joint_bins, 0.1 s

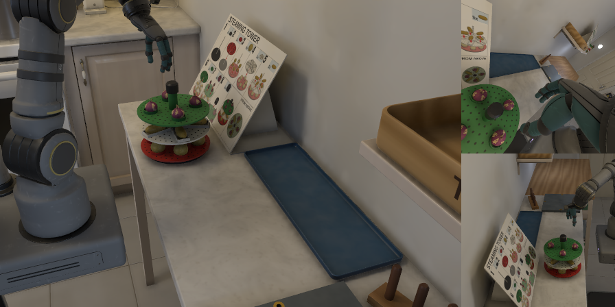R joints -45 12 12 85 -32 106 126, 333 235 262, 0 1 -100, 33 -94 0, 55, tips 12 5 104, 18 73 105, 3 73 105. Torso joints 523. Base. Camera 145 -779 639, 29 80 -53, 94 -34 1

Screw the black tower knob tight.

128 124 128 131 128 128 126 175 128 128 128 128 128 128 128 128 128 128 128 128 128
